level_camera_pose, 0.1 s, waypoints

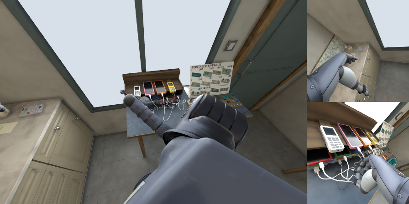R -74 625 484, -3 100 9, 69 -4 72, 0, tips 17 38 105, 19 55 108, 7 45 62, -10 42 56, -22 42 51. L -479 237 214, 0 100 0, 79 0 -61, 96, tips 15 12 123, 21 -106 124, 4 -106 125, -13 -107 122, -28 -104 102. Base. Head -53 50. Camera 757, 0 76 65, 100 0 0
R482656371497600509569496572000t500500500i500500500m500500500r500500500l500500500 L380559304500600500579500439096t500500500i500500500m500500500r500500500l500500500 B500500500 E500500

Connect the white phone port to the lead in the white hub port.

R475655377501600510594496534001t502515491i503484489m500500501r501499501l501499501 L380559303 E502500
